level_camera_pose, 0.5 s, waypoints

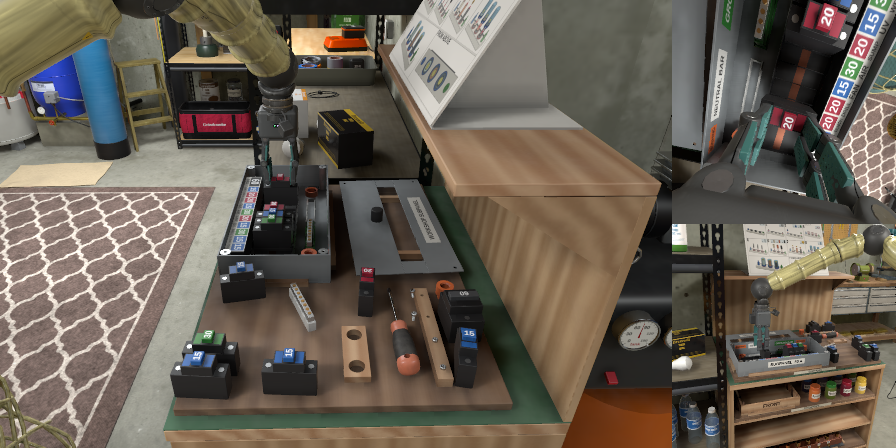R -119 450 997, -1 100 -1, -100 -1 -2, 41. Camera 558, 0 50 86, 100 -1 0
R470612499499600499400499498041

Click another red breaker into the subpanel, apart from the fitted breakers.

R469615500499600499400499498030
